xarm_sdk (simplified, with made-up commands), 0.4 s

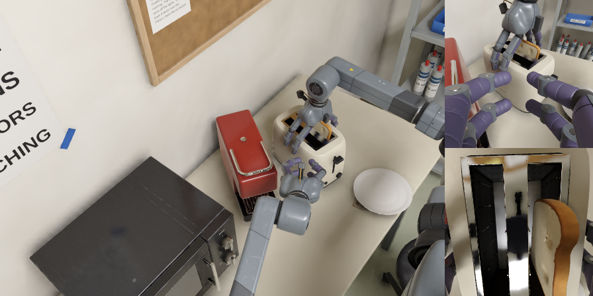R 492 -659 164, 10 -6 -99, -51 -86 0, 151, tips 22 -89 173, 22 88 173, -22 90 172, -22 -91 172. L 446 -437 256, 18 -90 -41, -98 -19 0, 20, tips 22 19 176, 22 -20 176, -22 -20 176, -22 20 176. Camera 243 354 1301, 34 -56 -75, -90 -42 -9
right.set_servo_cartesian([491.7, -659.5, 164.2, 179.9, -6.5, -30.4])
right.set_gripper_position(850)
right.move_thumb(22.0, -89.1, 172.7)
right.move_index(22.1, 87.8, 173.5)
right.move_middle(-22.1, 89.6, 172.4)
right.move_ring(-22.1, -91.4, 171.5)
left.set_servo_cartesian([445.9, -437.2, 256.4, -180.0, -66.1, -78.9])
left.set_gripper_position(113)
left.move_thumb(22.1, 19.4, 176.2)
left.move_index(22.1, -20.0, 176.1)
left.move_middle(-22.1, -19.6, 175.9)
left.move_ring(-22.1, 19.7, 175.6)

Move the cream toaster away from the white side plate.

right.set_servo_cartesian([491.0, -659.5, 168.9, 179.9, -6.5, -30.4])
right.set_gripper_position(798)
right.move_thumb(22.0, -66.0, 178.7)
right.move_index(22.1, 49.8, 181.4)
right.move_middle(-22.1, 50.2, 181.7)
right.move_ring(-22.1, -48.8, 181.4)
left.set_servo_cartesian([446.3, -437.6, 256.2, -180.0, -66.1, -79.0])
left.move_index(22.1, -20.0, 175.7)
left.move_middle(-22.1, -18.9, 175.9)
left.move_ring(-22.1, 20.0, 175.8)
